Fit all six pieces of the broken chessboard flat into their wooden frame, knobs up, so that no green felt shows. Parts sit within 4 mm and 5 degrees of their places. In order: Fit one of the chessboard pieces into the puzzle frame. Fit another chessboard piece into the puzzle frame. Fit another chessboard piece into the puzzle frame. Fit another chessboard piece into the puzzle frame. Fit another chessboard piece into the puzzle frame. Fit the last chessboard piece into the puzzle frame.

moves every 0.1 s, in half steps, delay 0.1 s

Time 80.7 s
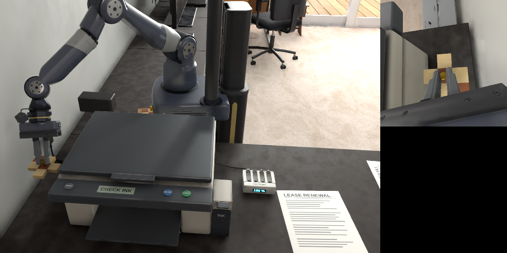C533 R388668464504586450400500491013e437568540

R509412566506512500500
R514414578506514500500
R518422589506516500500
R525434603506516500500
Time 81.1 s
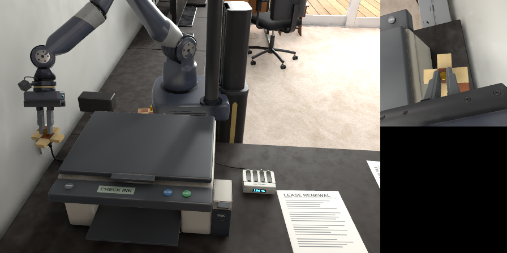C533 R391650480499588452400500502013e447552553

R531450611506514500500
R536468611506512500500
R539480605506510500500
R535488588503508500500
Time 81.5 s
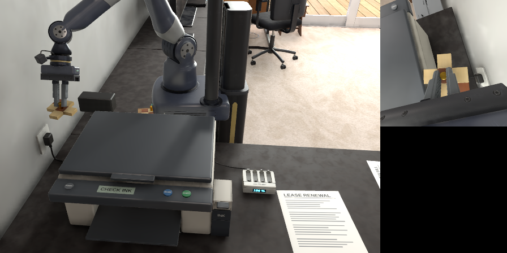C533 R398642504494589456401500512013e459541568

R529494570
R521498550
R512500532
R507500517501500498500
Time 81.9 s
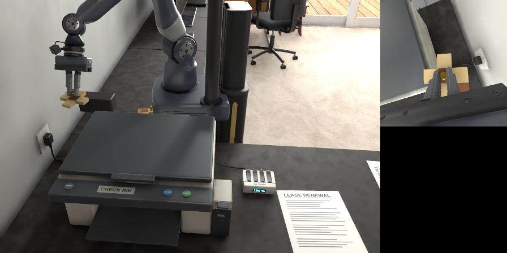C533 R402641516494590456401500514013e465538574

hold
hold
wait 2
B497499500
B489496500
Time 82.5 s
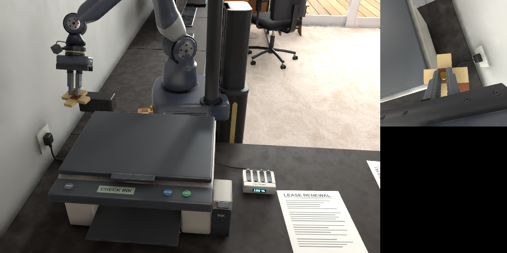C533 R402642516494590457401500514013e465538574

B478493500
B466489500
B456486500
B448483500
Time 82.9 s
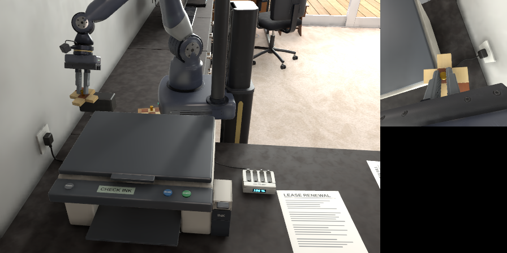C533 R413642520494590457401500514013e479537579

B444482500
B440481500
B439480500
R502498501 B441481500
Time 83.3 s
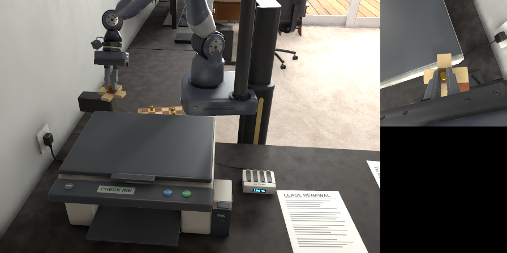C533 R439642529494590457401500514013e505538588

B447483500
B454485500
B462487500
B472491500
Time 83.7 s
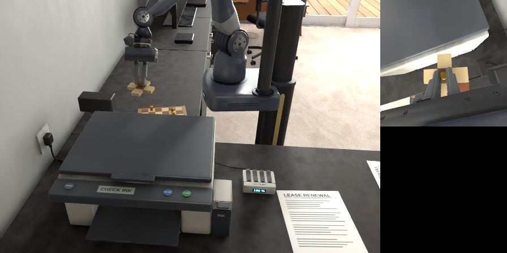C533 R461641537494590456401500514013e525538596

B484495500
hold
hold
hold
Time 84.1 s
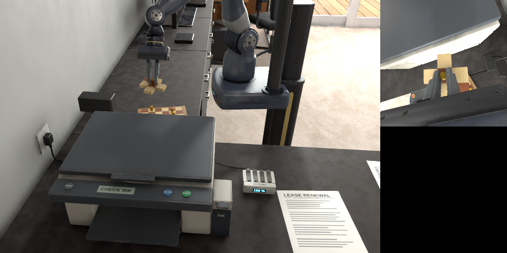C533 R467641539494590456401500514013e529538597

hold
hold
R502500507500506500500
R501502514500516500500
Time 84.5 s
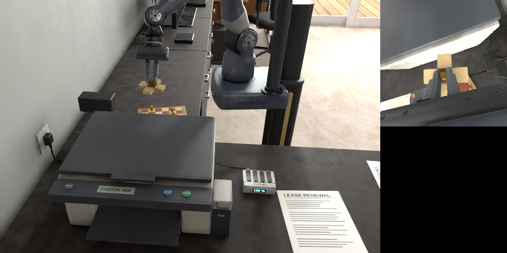C533 R467642539494590457401500514013e529537597

R502506525500528500500
R503510537500538500500
R505514546500548500500
R504518551502554501500
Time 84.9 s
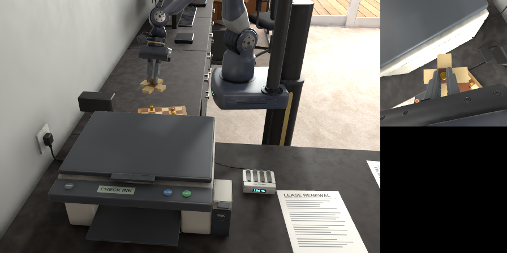C533 R467644545484590459407501538013e534536600

R505524555502556501500
R505530555500554503500
R504540559500554503500
R506548561499552502500
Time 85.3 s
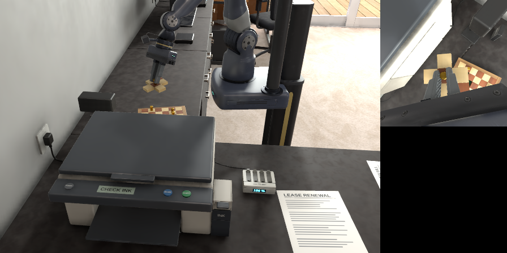C533 R467651559466590471434500576013e537535602

R507566559497546503500
R505582555498536506500
R505594544496524507500
R505598531496514507500
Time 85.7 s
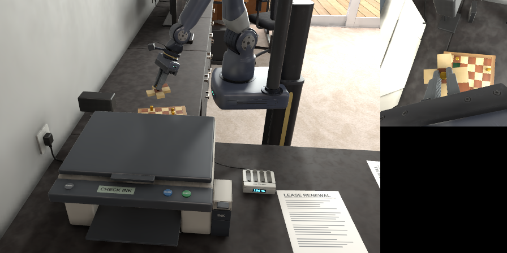C533 R468666569457588479457500590013e524539596

R503598521498512506500
R501590511497512503500
R502580507499510502500
R502566504500506500500
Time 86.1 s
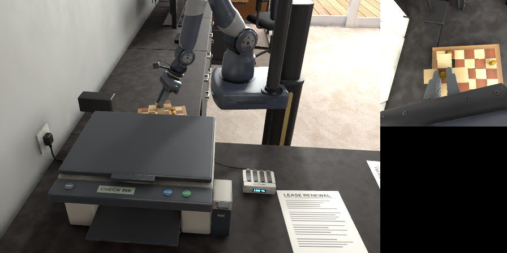C533 R468687573452586482465501594013e502554587

R502550501
R502532501
R502514501
hold
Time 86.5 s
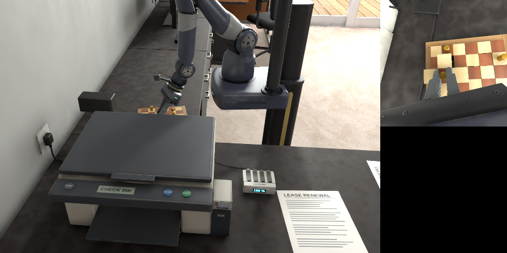C533 R468697573452586483467500594013e494562583

hold
R498508506499502502500
R493520508
R495524506
